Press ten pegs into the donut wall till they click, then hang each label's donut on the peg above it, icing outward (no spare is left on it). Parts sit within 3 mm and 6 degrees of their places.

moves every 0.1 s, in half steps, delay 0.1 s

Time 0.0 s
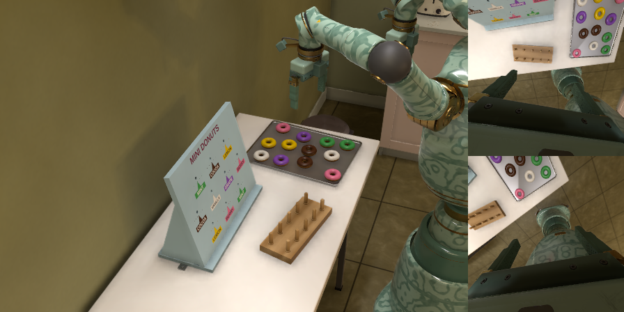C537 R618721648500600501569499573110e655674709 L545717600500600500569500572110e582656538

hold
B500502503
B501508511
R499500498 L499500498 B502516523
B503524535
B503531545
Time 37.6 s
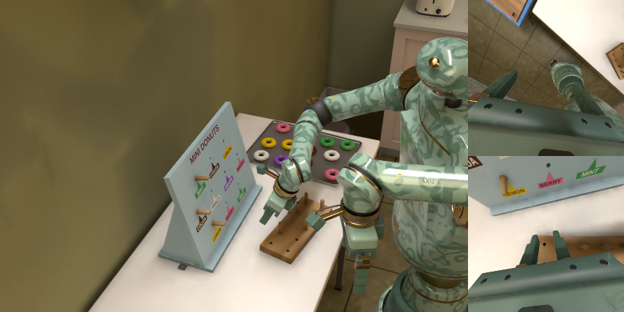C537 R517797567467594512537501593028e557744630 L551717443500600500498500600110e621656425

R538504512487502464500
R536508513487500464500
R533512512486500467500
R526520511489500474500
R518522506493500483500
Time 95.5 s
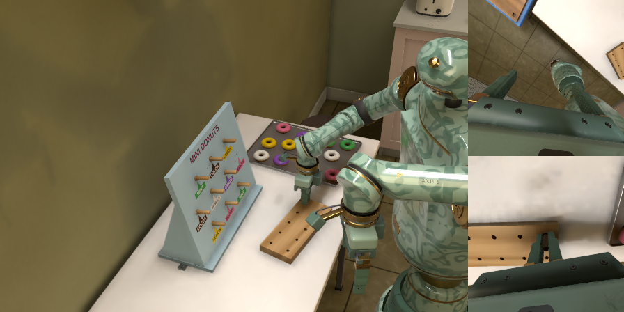C537 R549813604500600500538500592010e599762656 L551717443500600500498500600110e621656425

R487442505505500513500
R473434509510500524500
R464442513513500531500
R462454512514500533500e497500499
R462462512515500535500
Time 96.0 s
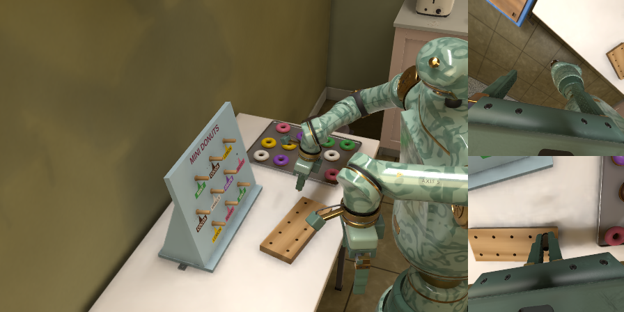C537 R541798606478597509538500592010e596757659 L551717443500600500498500600110e621656425

R462468514515500537500
R462470512515500537500
R462470512515500535500
R462472514515500535500
R462472514515500537500
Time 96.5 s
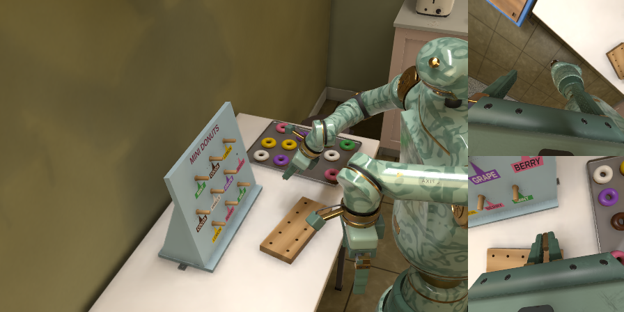C537 R531790610448583521538501592010e597759658 L551717443500600500498500600110e621656425

R462472514515500537500
R462472512515500537500
R460472514515500537500
R459472515515500535500
R457472516515500535500e492488506
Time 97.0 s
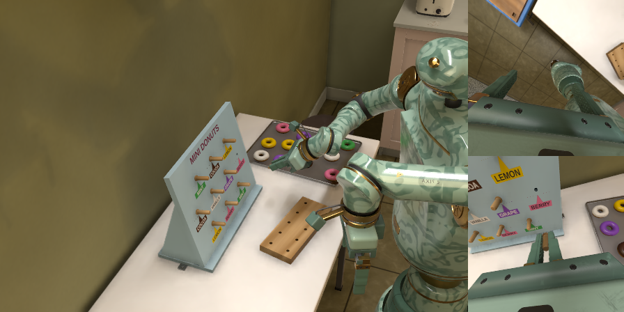C537 R520783613424557531538501592010e598759658 L551717443500600500498500600110e621656425

R451472518515500537500
R444474521515500537500
R438478524514500533500
R444488521509500522500
R458498518504498514500
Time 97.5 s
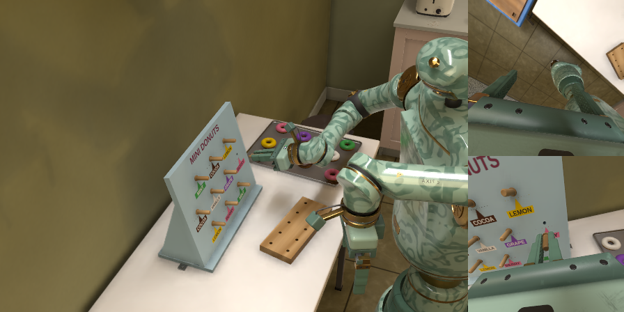C537 R505777619411528537539501592010e594757658 L551717443500600500498500600110e621656425

R479500511
R493500505501500502500
hold
hold
R493502503
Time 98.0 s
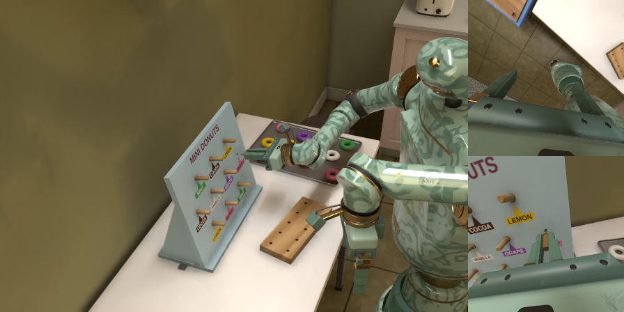C537 R502778620410525537538501592010e594757658 L551717443500600500498500600110e621656425

R483504507e488492498
R480504508
R482504508
R485504506
R487502505
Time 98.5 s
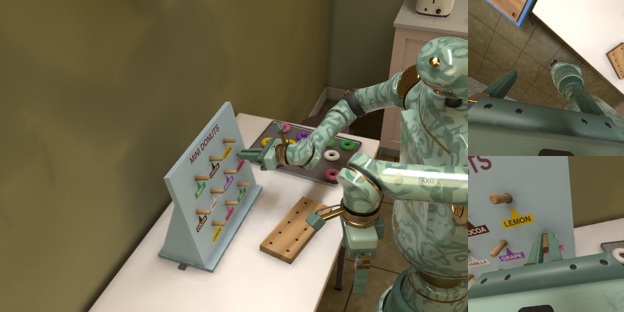C537 R497779622410525537538501593010e591755658 L552717443500600500498500600110e621656425

R485504506
R483504507
R479506511
R477506512
R480504510
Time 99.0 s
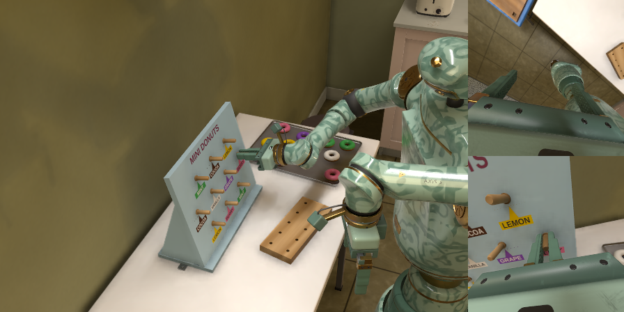C537 R496779622410525536538501593011e591755657 L552717443500600500498500600110e621656425

R482504510
hold
hold
R491502504
R498500501499500498517
hold
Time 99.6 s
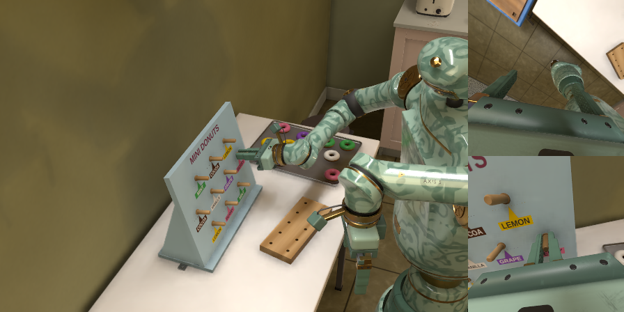C537 R495779622411526536538501593027e591755657 L551717443500600500498500600110e621656425

R500498500500500500500
hold
R506498498
R517496493499502498500
R534492488496502495500
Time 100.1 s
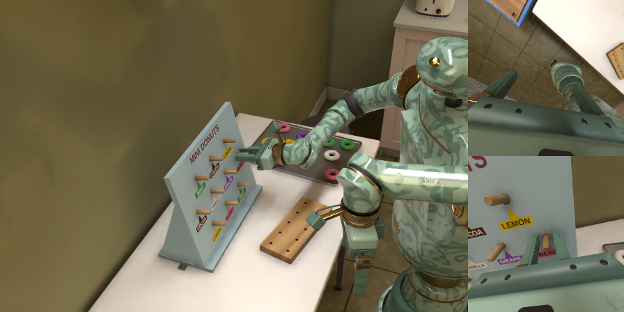C537 R497779622411527537539501592027e591756657 L551717443500600500498500600110e621656425

R562488483492504490500e519504509
R584488484489506485538e529504512
R586498503484508478500e536498520
R575508529481512475500e540482529
R563518547480514472500
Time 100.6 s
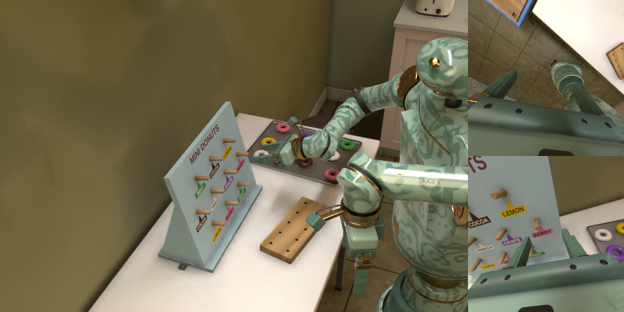C537 R516778622419545538545506589065e600755662 L551717443500600500498500600110e621656425

R554522558480512472500
R550524562480512472500
R548524562478514472500
R546526563478514472500
R544526564478512472500
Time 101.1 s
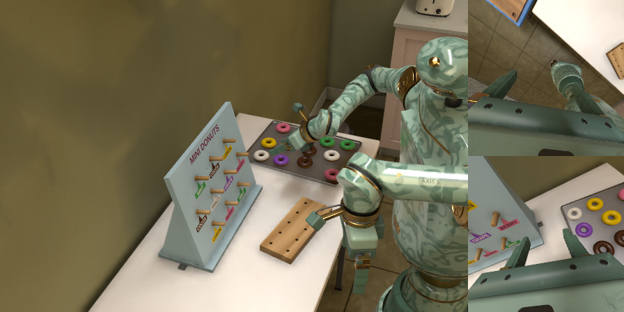C537 R529785638438571534556509582065e610737674 L551717443500600500498500600110e621656425

R544524564480512472500
R544524564480512472500
R544524564478512472500
R545524561478512472500
R545524561480512472500
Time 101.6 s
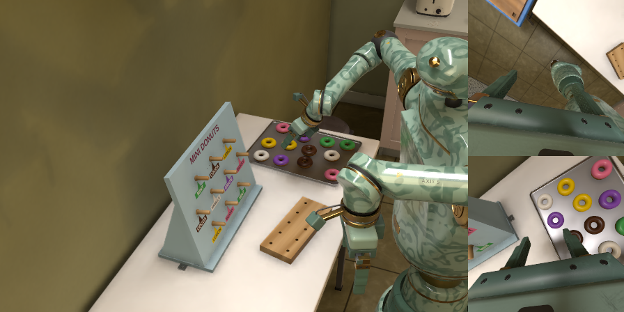C537 R541792655463590524567508574065e615711680 L551717443500600500498500600110e621656425

R545524561480512472500
R545524561478512472500
R545526561478512472500
R544528560478512474500
R542530554481510475500
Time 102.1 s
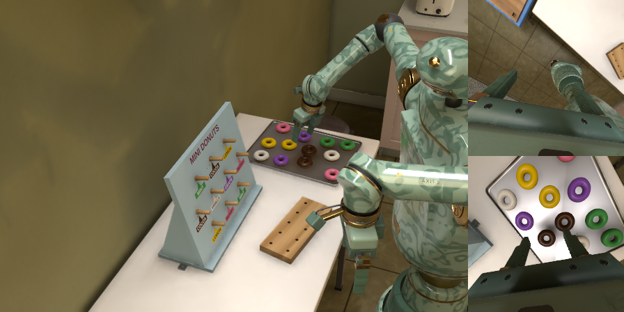C537 R553799672489599508577503564065e616701680 L551717443500600500498500600110e621656425

R532528541485506480500
R521526524490504487500
R511516511495502493500
hold
hold
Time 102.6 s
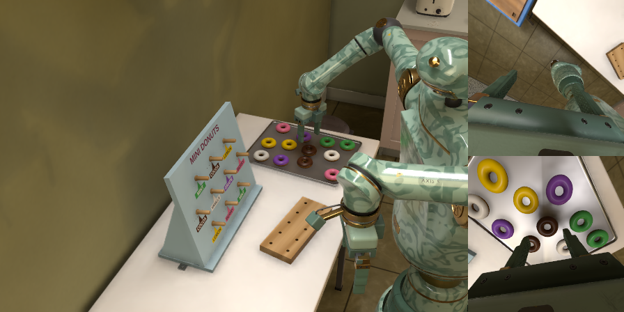C537 R558805678500600500579500561065e616705680 L551717443500600500498500600110e621656425

hold
R500508500
R503520501
R504536500
R506548498
R504552498
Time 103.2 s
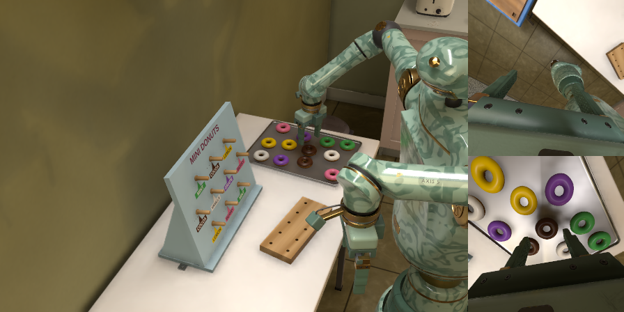C537 R559810678500600500579500561065e616711680 L551717443500600500498500600110e621656425

R502546499
R503536501502502499500
R503524501
R500512500
hold
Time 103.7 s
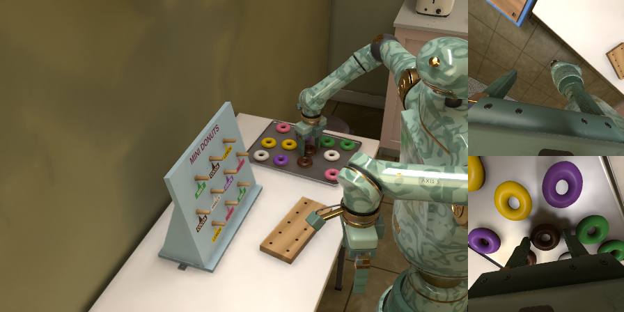C537 R559820678500600500580500561065e615720679 L551717443500600500498500600110e621656425

hold
R502500499500500500490
hold
hold
hold
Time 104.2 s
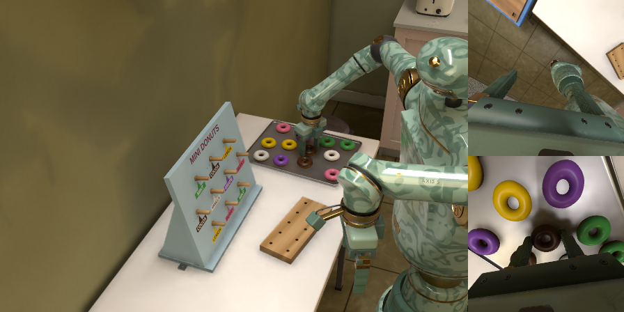C537 R559821678500600500580500561056e615720679 L551717443500600500498500600110e621656425

hold
hold
R500498500500500500497
hold
hold
R500500500
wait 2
R500500500500500500497
hold
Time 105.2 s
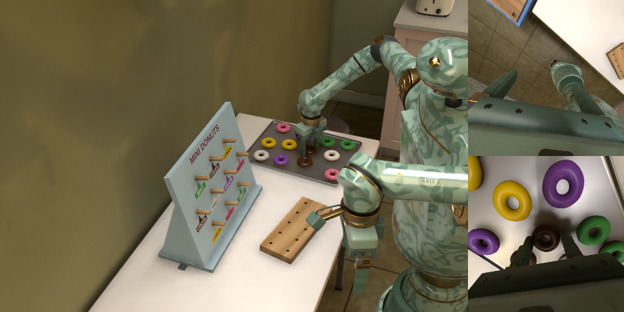C537 R559821678500600500580500561052e615720679 L551717443500600500498500600110e621656425

hold
hold
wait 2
R500482500502498504500
R495464493505496507500
R480452467510494513500
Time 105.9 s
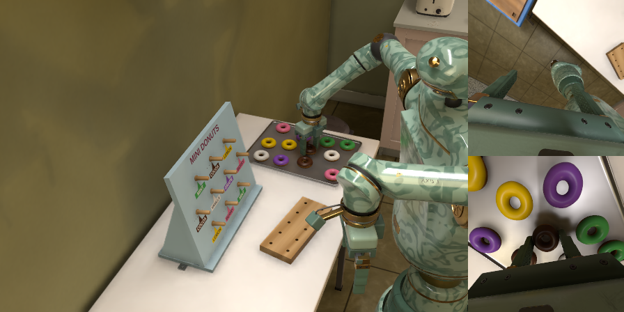C537 R559817677498600502579500562050e616715680 L551717444500600500498500600110e621656425

R465448441514492518500
R455452423517492521500
R451460414517492521500
R450466410516490522500
R449468413515490520500
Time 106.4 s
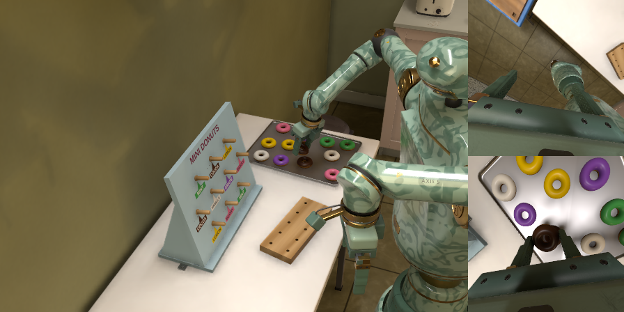C537 R547805657478596516573505568050e615718680 L551717443500600500498500600110e621656425

R450472410515492520500
R450472410515492520500e467594473
R450474410515490520500
R447474409517490519500
R449476409517492519500
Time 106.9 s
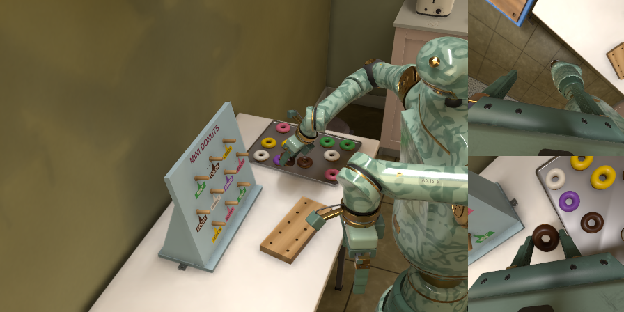C537 R533797633459588526566508575050e605743671 L551717443500600500498500600110e621656425

R449474409516492522500
R449474409516490522500
R449476409517490519500
R449476409517492519500
R450474406516492522500e441538416
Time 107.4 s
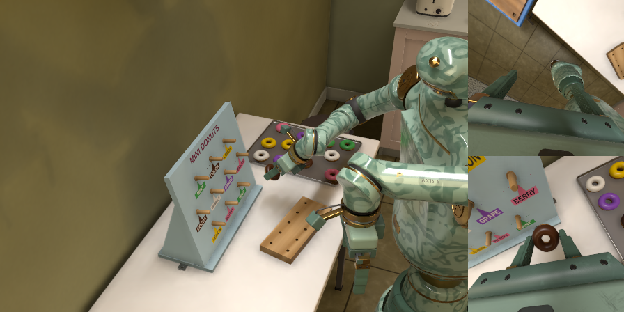C537 R518790608442574534558508581050e589763649 L551717443500600500498500600110e621656425

R448474407516490522500e441524421
R449476409515490520500e444514422
R449476409515490520500e445506421
R447474409515490520500e446494423
R445476410515492520500e447486425
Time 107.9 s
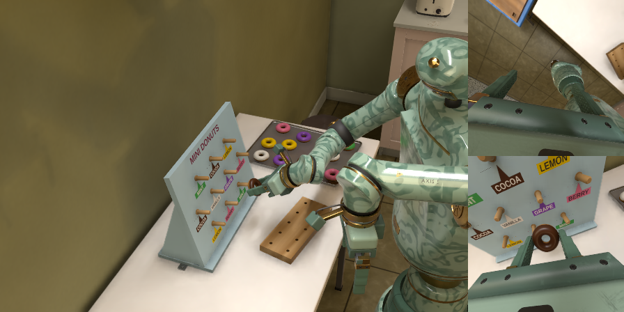C537 R504783583426556538550507587050e574766627 L551717443500600500498500600110e621656425

R445476410515492520500e450478426
R446476412515490520500e452472427
R442478414515490520500e455466428
R438480418514490518500e458460424
R438482424511490517500e464456428
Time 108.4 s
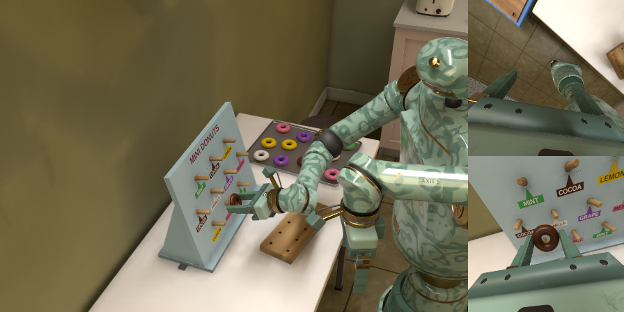C537 R488777558415535539542502591050e561758605 L551717443500600500498500600110e621656425

R448488448507494512500e473464446
R460498476505496507500
R478502494
R493502503500498500500
hold
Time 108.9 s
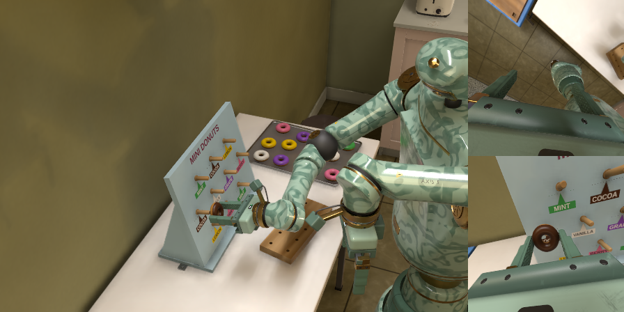C537 R480775551411527537539501592050e557753596 L551717443500600500498500600110e621656425

R501502502
hold
R493506505
R484510509499500498500
R473510513
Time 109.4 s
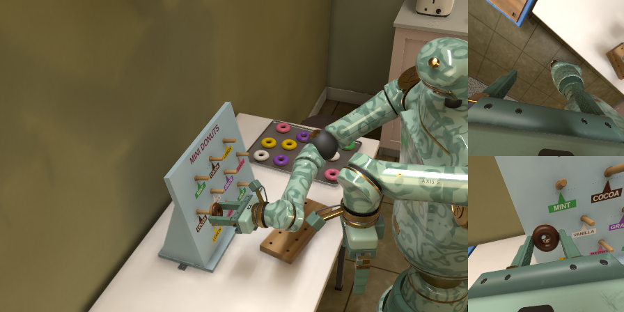C537 R478777551411527537539500592050e556752597 L551717443500600500498500600110e621656425

R465510515
R463512515
R467512514
R475508513
R482506510
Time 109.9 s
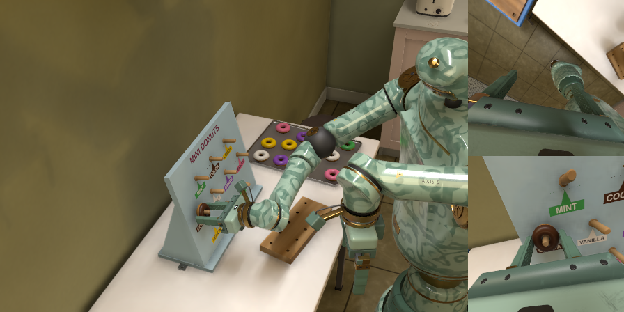C537 R469780555411528537539500592050e555749595 L551717443500600500498500600110e621656425

R490504506
hold
hold
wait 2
R500498500500500500516
Re496492500
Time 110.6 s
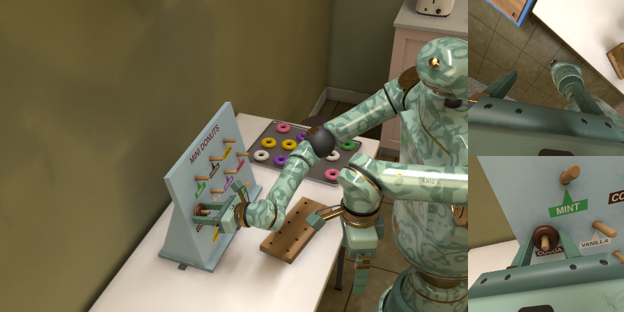C537 R468781556411528537539500592050e554749595 L551717443500600500498500600110e621656425

hold
hold
hold
hold
R504500500
R517496493499500498500
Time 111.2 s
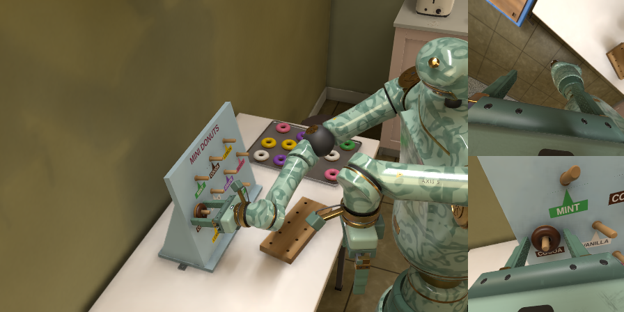C537 R467781556411528537538500592066e554748595 L551717443500600500498500600110e621656425

R536492487498500494500
R564490488495500487500
R586492499492500482500e521536541
R590498530492500480500e528540562
R585506558492500480500e534542577
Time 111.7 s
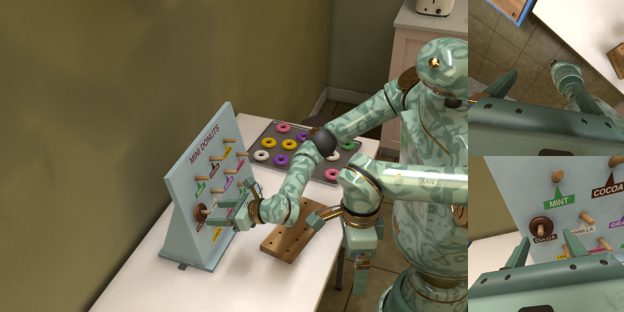C537 R483779555415539535538501593066e558755605 L551717443500600500498500600110e621656425

R575514577491502478500e542538584
R568518584491502478500e544530586
R563520589493502479500e548522588
R562520591493500479500e548514588
R560520592492500480500e551504591
